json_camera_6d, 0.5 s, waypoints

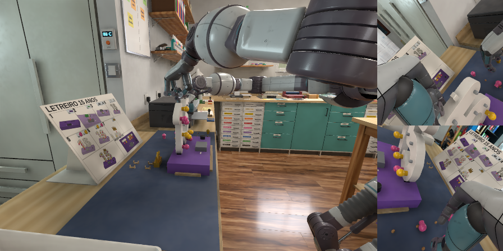R -24 -12 1013, -2 98 19, -74 11 -67, 16, tips 21 33 153, 23 85 155, 9 54 93. L -46 -100 752, -1 96 27, 85 15 -51, 0, tips 30 -54 100, 27 -52 150, 8 -55 93. Base. Camera 354, 0 -96 -27
{"right": {"position": [-0.024, -0.012, 1.013], "rotation": [0.675, 0.153, -0.722, -0.738, 0.112, -0.666], "gripper": 0.016, "thumb": [0.021, 0.033, 0.153], "index": [0.023, 0.085, 0.155], "middle": [0.009, 0.054, 0.093]}, "left": {"position": [-0.046, -0.100, 0.752], "rotation": [0.530, -0.226, 0.818, 0.848, 0.148, -0.509], "gripper": 0.000, "thumb": [0.030, -0.054, 0.100], "index": [0.027, -0.052, 0.150], "middle": [0.008, -0.055, 0.093]}, "base": [0.000, 0.000, 0.000]}

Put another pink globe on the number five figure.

{"right": {"position": [-0.072, 0.030, 1.042], "rotation": [0.602, 0.014, -0.799, -0.790, 0.157, -0.592], "gripper": 0.016, "thumb": [0.021, 0.033, 0.153], "index": [0.023, 0.085, 0.155], "middle": [0.009, 0.054, 0.093]}, "left": {"position": [-0.044, -0.101, 0.752], "rotation": [0.532, -0.227, 0.816, 0.847, 0.148, -0.511], "gripper": 0.000, "thumb": [0.030, -0.055, 0.100], "index": [0.029, -0.041, 0.145], "middle": [0.008, -0.055, 0.093]}, "base": [0.000, 0.000, 0.000]}
